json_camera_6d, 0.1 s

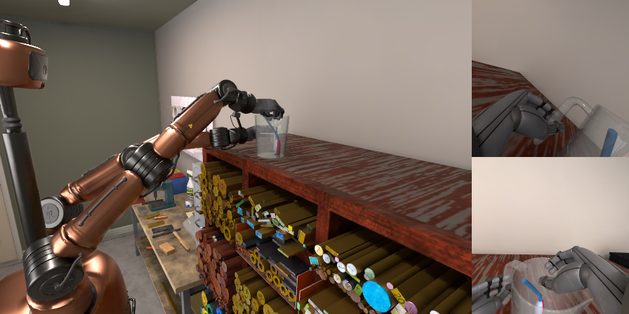R 125 -137 923, 35 48 80, 93 -28 -24, 15, tips 12 33 104, 18 61 105, 4 60 105, -8 37 46. L 148 -104 1022, 96 3 -27, -27 25 -93, 7, tips 13 -28 105, 18 -47 105, 3 -46 105, -11 -46 103. Camera 874, 0 -97 -25
{"right": {"position": [0.125, -0.137, 0.923], "rotation": [-0.113, -0.829, 0.547, 0.930, -0.282, -0.236], "gripper": 0.015, "thumb": [0.012, 0.033, 0.104], "index": [0.018, 0.061, 0.105], "middle": [0.004, 0.060, 0.105], "ring": [-0.008, 0.037, 0.046]}, "left": {"position": [0.148, -0.104, 1.022], "rotation": [-0.042, -0.969, -0.243, -0.272, 0.245, -0.930], "gripper": 0.007, "thumb": [0.013, -0.028, 0.105], "index": [0.018, -0.047, 0.105], "middle": [0.003, -0.046, 0.105], "ring": [-0.011, -0.046, 0.103]}}

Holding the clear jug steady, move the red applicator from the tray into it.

{"right": {"position": [0.118, -0.159, 0.907], "rotation": [-0.156, -0.849, 0.505, 0.907, -0.325, -0.267], "gripper": 0.015, "thumb": [0.012, 0.033, 0.104], "index": [0.018, 0.061, 0.105], "middle": [0.004, 0.061, 0.105], "ring": [-0.008, 0.037, 0.046]}, "left": {"position": [0.148, -0.104, 1.023], "rotation": [-0.042, -0.969, -0.242, -0.272, 0.244, -0.931], "gripper": 0.017, "thumb": [0.013, -0.020, 0.105], "index": [0.018, -0.056, 0.105], "middle": [0.003, -0.055, 0.105], "ring": [-0.010, -0.054, 0.103]}}
